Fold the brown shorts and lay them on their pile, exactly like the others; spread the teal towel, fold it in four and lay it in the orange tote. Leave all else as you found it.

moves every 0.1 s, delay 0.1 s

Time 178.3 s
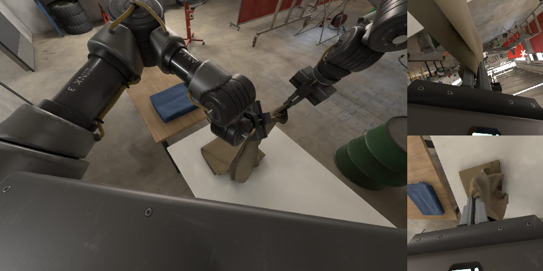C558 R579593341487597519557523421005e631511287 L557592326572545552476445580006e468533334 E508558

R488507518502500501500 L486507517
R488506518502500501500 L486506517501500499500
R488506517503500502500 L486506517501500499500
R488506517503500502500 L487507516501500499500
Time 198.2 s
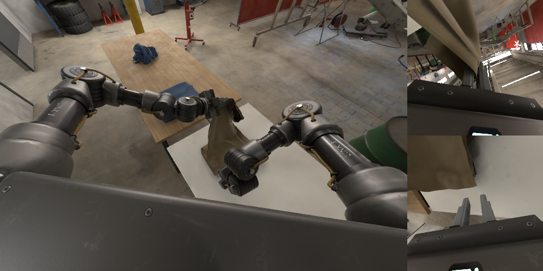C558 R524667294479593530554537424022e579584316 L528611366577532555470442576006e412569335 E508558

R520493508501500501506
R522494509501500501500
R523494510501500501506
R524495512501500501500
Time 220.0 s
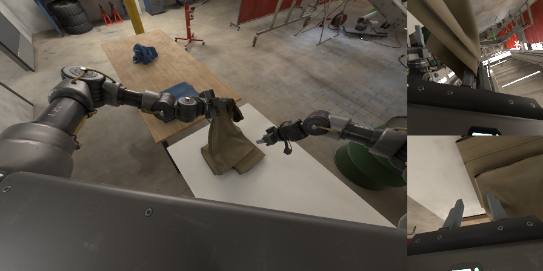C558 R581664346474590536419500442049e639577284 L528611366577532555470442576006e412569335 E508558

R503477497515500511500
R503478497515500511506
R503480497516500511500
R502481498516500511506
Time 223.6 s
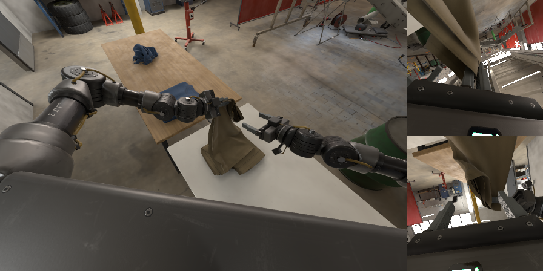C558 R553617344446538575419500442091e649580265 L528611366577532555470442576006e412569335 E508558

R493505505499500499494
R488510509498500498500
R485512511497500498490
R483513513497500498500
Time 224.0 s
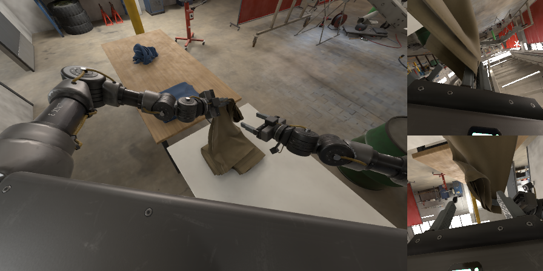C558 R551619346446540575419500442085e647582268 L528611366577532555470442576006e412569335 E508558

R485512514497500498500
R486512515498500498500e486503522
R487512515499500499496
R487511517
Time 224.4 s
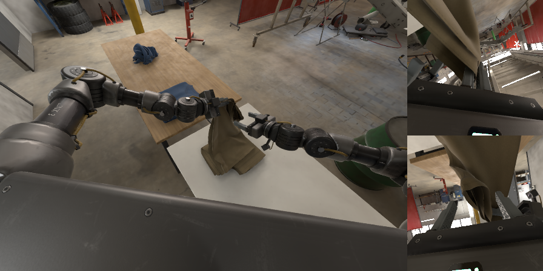C558 R545625352448544573419500442081e641584276 L528611366577532555470442576006e412569335 E508558

R488511517
R490508514
R493505510
R496502505
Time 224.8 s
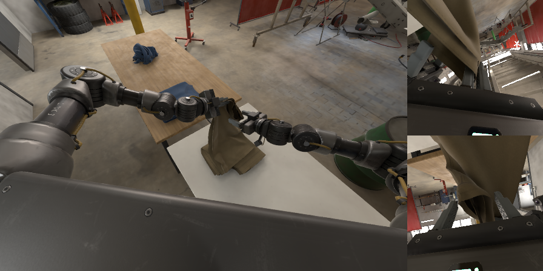C558 R540629358448544573419500442077e636587282 L528611366577532555470442576006e412569335 E508558

hold
hold
hold
R500500500500500500460
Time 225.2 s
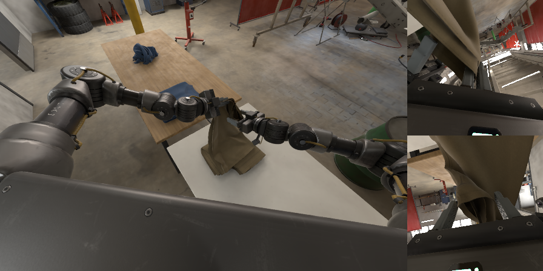C558 R539629360448544573419500442077e634588283 L528611366577532555470442576006e412569335 E508558

R500500500500500500460
R500500500500500500460
R500500499500500500490
R500500499500500500490
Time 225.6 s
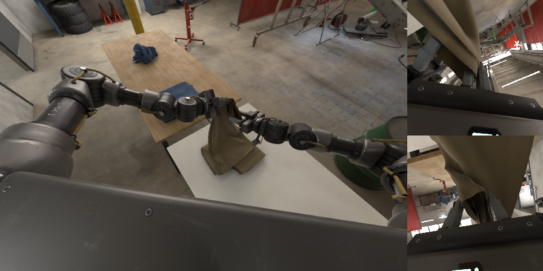C558 R539629360448544573419500442044e634588283 L528611366577532555470442576006e412569335 E508558

R500499499500500500490
R500499500500500500490
R500499500500500500490
R500500500500500500490
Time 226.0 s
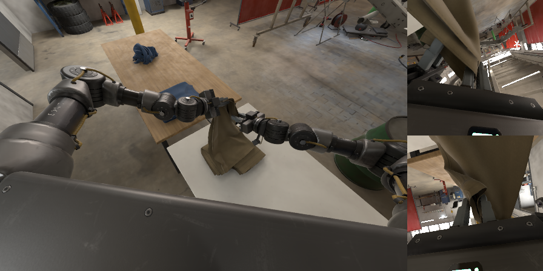C558 R539629360448544573419500442024e634588283 L528611366577532555470442576006e412569335 E508558

R499500500500500500490
R500500500500500500490
hold
R500500499500500500490
R500500499500500500493
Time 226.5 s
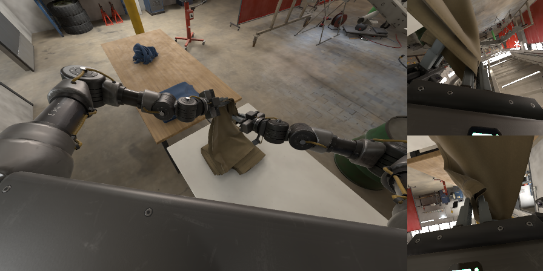C558 R539629360448544573419500442014e634588283 L528611366577532555470442576006e412569335 E508558

R500500499500500500494
R500499500
hold
hold
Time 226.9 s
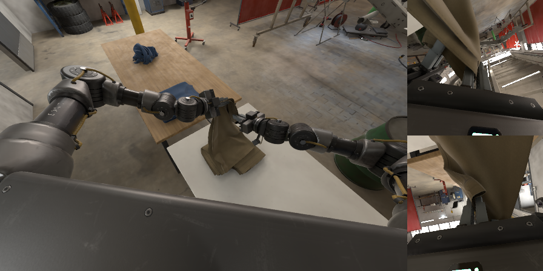C558 R539629360447544573419500442005e634588283 L528611366577532555470442576006e412569335 E508558

R500500500500500500490
hold
hold
hold
R501500501501498497500
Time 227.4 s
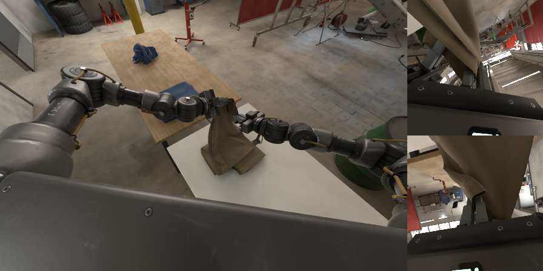C558 R539629360447544573419500441005e634587283 L528611366577532555470442576006e412569335 E508558

R503500503502496494500 L500501500
R506500506504493490500 L500502500
R508500508505491488500 L500503499
R508499509506490487500 L500503499
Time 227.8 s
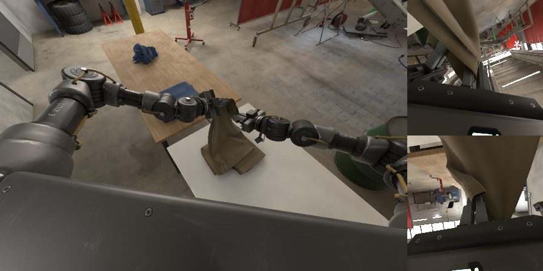C558 R540629361447546571424509436005e635585284 L528612366577532555470442576006e412569335 E508558

R508499509506490487500 L500503499
R507499509506490487500 L500503500
R507498509506490486500 L499504500
R506499508506490486500e499484509 L499504499
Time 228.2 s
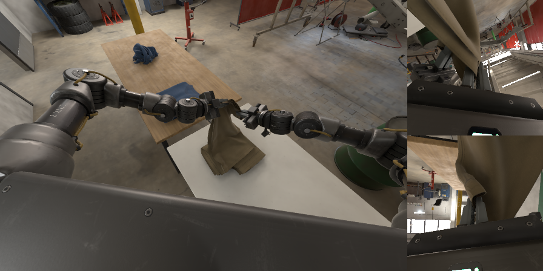C558 R544629365446550567437528428005e635580286 L528613366577532555470442576006e412570335 E508558

R506499508506490487500 L499504499
R506499508506490487500 L500504500500500499500
R506499508506490487500 L500504500
R505498508506490486500 L500504500499499499500e502502500
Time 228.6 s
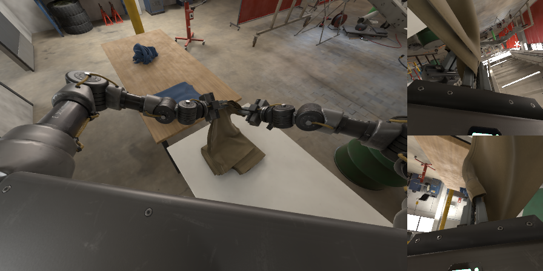C558 R546629369446555564453544423005e635575289 L528615366577532555470442576006e412572334 E508558

R505497508506490486500 L500504499499499499500e502501500
R505498508505490486500 L500504499499499499500
R505498508506490487500 L499505499499500499500
R504498508506490486500 L499505500499500499500
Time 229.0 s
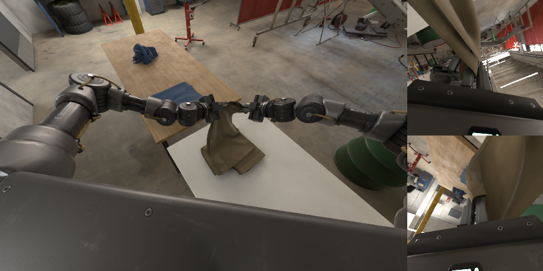C558 R548628372448560561474557422005e634570293 L528618366577532555468444576006e413573334 E508558

R504498507506490486500 L499505500499500499500
R503498507506491486500 L499505499499500499500
R503498507506491486500 L499506499
R502497507506490486500 L498506499
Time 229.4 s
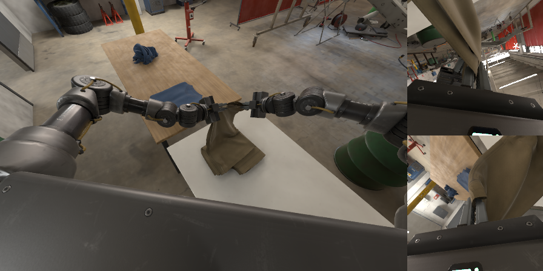C558 R549627375451564559496566425005e632566296 L528620366578531555467446577006e413575334 E508558

R502498506506490486500 L498507499
R502498506506490486500 L498508499
R502498506506491486500 L499509499
R502497506506491486500e492485509 L499510499
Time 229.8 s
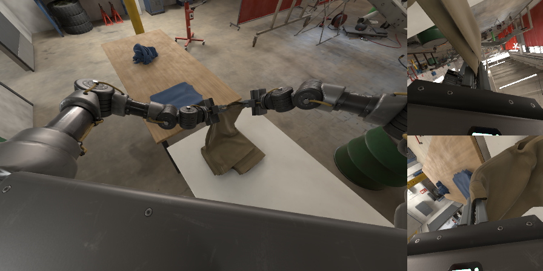C558 R549626377454568558519571432005e629561299 L528623366578531555467446577006e414578333 E508558

R501498505506491487500e491487509 L498511498
R501497505505492489500e493488507 L498509498
R501498504504494492500 L498507498
R502498503503497495500
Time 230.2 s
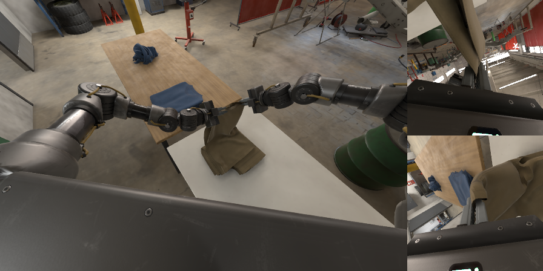C558 R549626379458571557539571441005e626557302 L528627366578531555467446577006e414581332 E508558

hold
hold
hold
hold
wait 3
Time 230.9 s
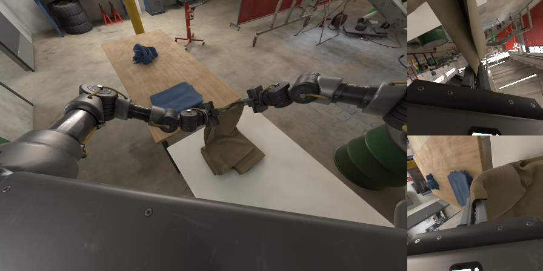C558 R549626379459571557542570442005e625556303 L528627366578531555467446577006e415581332 E508558

R496501509500501499500 L493504506499499500500
R490505518 L488508514498499499500
R484510525499501498500 L482514520498499499500e491500498
R482514527498501498500 L481518522497499499500
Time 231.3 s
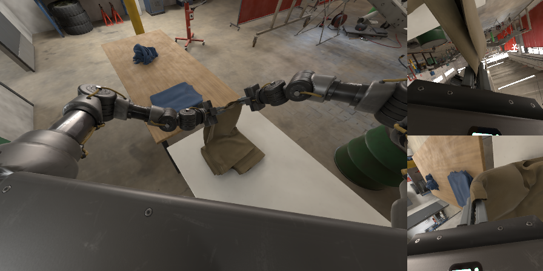C558 R546627383459572556542570442005e621556306 L526629370577531555466447578006e413582332 E508558

R484516523497501497500 L484520519497499498500
R490517517497501497500 L489519513497499498500
R495518509498501498500 L493520506497499498500
R500518502499501498500 L498519500
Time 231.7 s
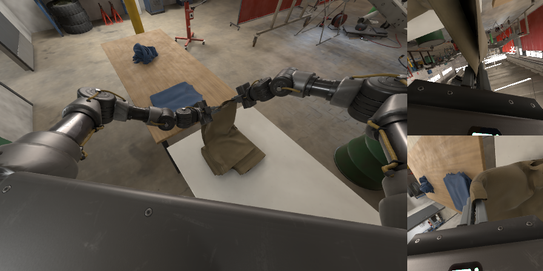C558 R541634391462576553545565439005e611559312 L521636377577531555463451579006e412584330 E508558

R506517493 L504519491
R511514486501501500500 L509516484e509511497
R515508481502501502500 L512509480502501502500
R517501479504501503500 L514502478504502503500
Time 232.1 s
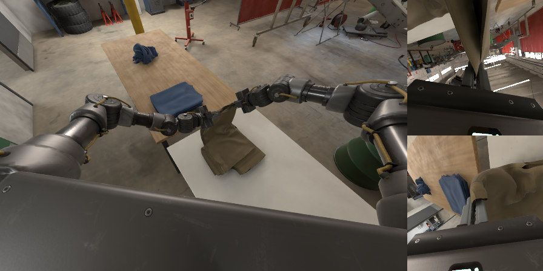C558 R543640388463576553545565438005e611563312 L523643374577531555462452579006e415589329 E508558

R518497477504500503500e530501481 L514498477505502504500
R518496476504500503500e530501479 L514497476505502504500
R518496476505501503500e530502477 L514496477505502504500
R518496476505501503500 L514497476505502504500
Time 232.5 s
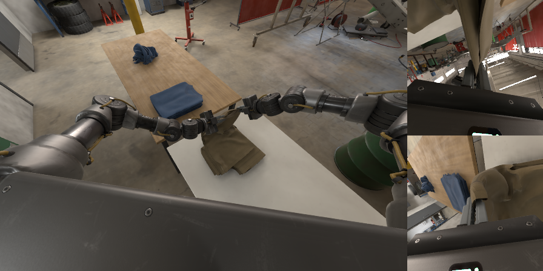C558 R549640379460572557542569442005e622564305 L529642366577531555467445577006e418591329 E508558

R518497476505500503500 L514498476505503504500
R518498477504500503500 L514499477505503504500
R518502478504501503500 L514503477505503505500
R517505479504501503500 L514506477506503506500e517506499
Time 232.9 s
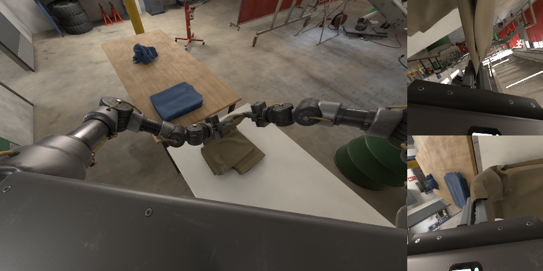C558 R556639369457567560539574446005e632566295 L535641357577531555473438574006e422593329 E508558

R517508478504501502500 L514509477506503506500e518508498
R517510479504501502500 L514511477506503506500e518510497
R517513479504501502500 L513514477506503506500e518512495
R516515479504500503500 L513514477506503506500
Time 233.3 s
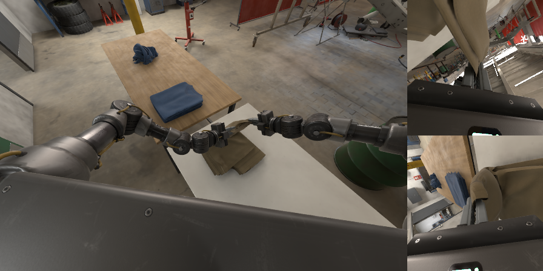C558 R562643361455563563537578449005e640569286 L541645349577533555480431569006e429596328 E508558

R516515480504500503500 L513515478506503506500
R516516481504501502500 L512516479506503506500
R515515482504501502500 L512516480505503506500
R514516482504501502500 L511517480505503506500
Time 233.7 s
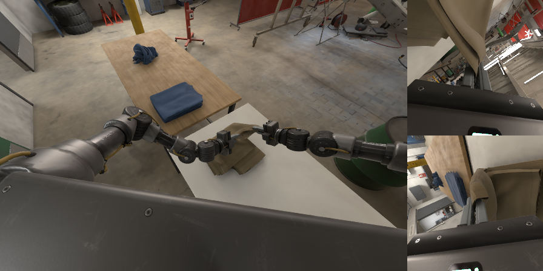C558 R568650353453559566535581453005e645575276 L547651341577534555488424564006e437601326 E508558

R514517483504501503500 L510517482505503506500
R514519483504501503500 L510519481505503505500
R513520485504501502500e502512487 L510520482505503505500
R513521485503501502500 L510521482505503505500e511519484
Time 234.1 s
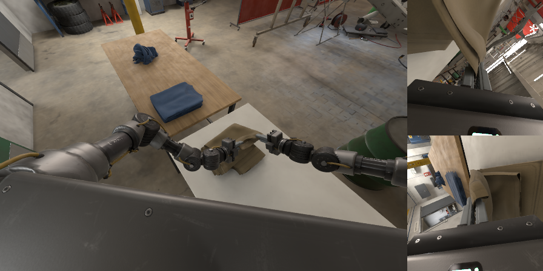C558 R573657346451554568532584456005e647580269 L552658334576536554496419559006e444606322 E508558

R512521486503501502500 L509521484505503506500
R512522486503501502500 L507522484504503506500
R511523488504501502500 L507522485504503506500
R510523489 L507521486504503505500e510514485
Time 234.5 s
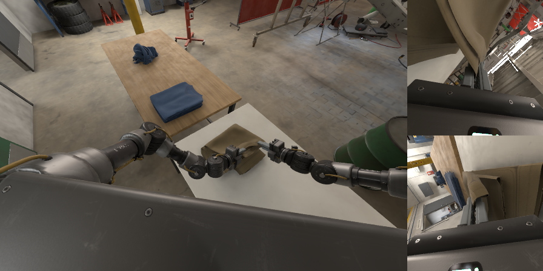C558 R577665340450551570530586459005e647585264 L555665329575537554503416555006e449612316 E508558

R509520492503501501500 L505519488504503505500e506514485
R506514494 L503514491503502504500e502512487
R504507498 L500507495
hold
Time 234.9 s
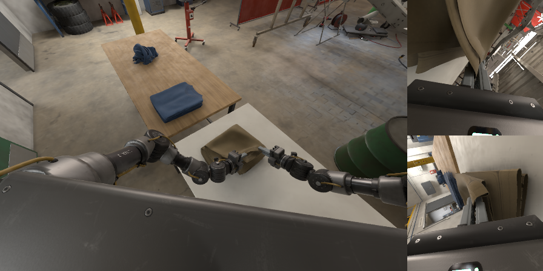C558 R579673336449548571529588461005e645590262 L558672325575539554509414550006e452617311 E508558

hold
L499501498
hold
hold
R502499501
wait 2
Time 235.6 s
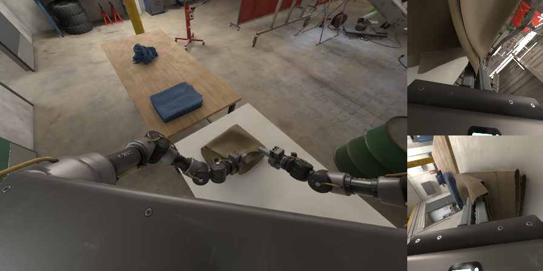C558 R579674336449548571529588461005e645591262 L558672325575539554509414550006e452618310 E508558

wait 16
R504500501501502501500 L500502498501501501500
R505502501 L501503498
R507505501502501501500 L503505498501501502500
R508507500502501501500 L504507497501502503500
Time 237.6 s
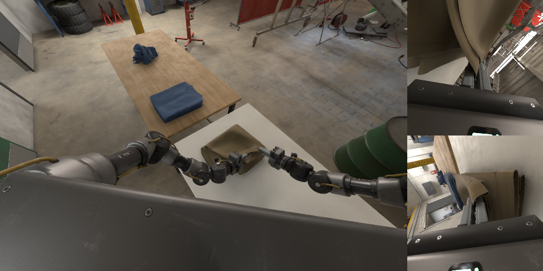C558 R580674336449547571528588462005e645592261 L559673325575539554510413549006e453618310 E508558

R508508499503501501500 L503508497502502503500
R506507499 L502508496502502503500
R504508499502501501500 L500508495502502503500
R503508499 L499508494
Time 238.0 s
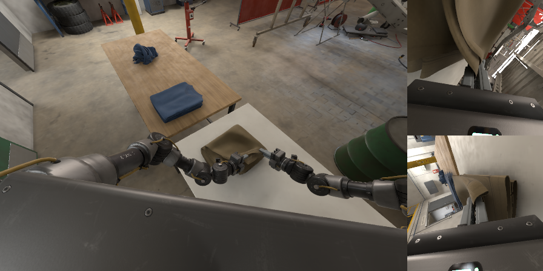C558 R582678335448545572527589464005e644594261 L561676325574540554513413547006e455619308 E508558

R502509497501502501500 L498509494501501502500
R502508497 L497509494501501502500
R501507498502502501500 L496507494
R500505498 L495506495501501501500
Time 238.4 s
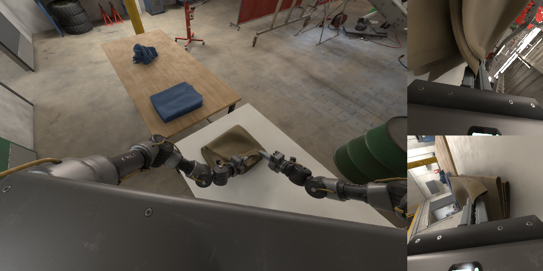C558 R582681334447544573526590464005e643597260 L561679323574541554516412546006e456620307 E508558

R501503500501501500500 L496504496501501501500
hold
hold
hold
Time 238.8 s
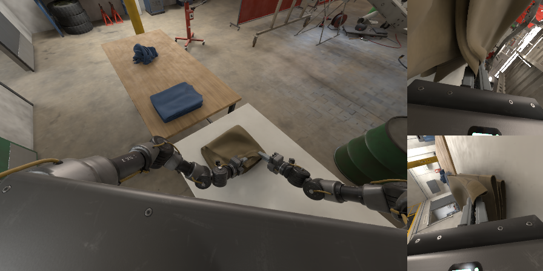C558 R581683333447543573525590465005e641599260 L560680322574541554516412544006e456621306 E508558

L495498496500501501517
L492496494e490502501
L488495490e485506498
L484496485
L484494486
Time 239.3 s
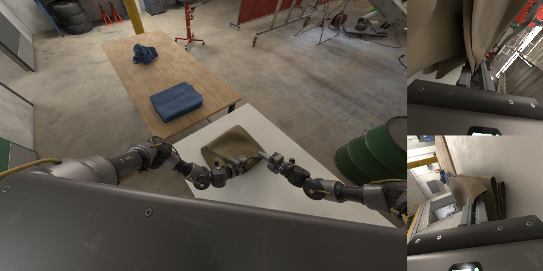C558 R582683334448543574525590465005e641599259 L558679320574541553517412544023e453622306 E508558

L486494486
L486494485e486507494
L486493485e483510490
L486492485
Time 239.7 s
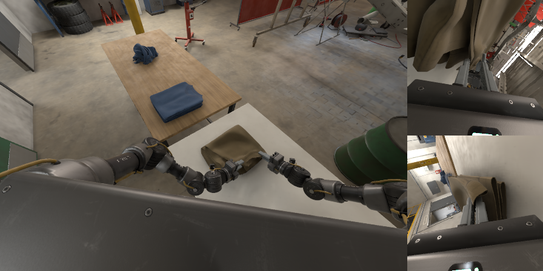C558 R582682334448543574525590465005e642599259 L553677315574542553518412544023e448623305 E508558

L487490486500500499503
L489490487
L490489488500500500507
L492487489e491505493
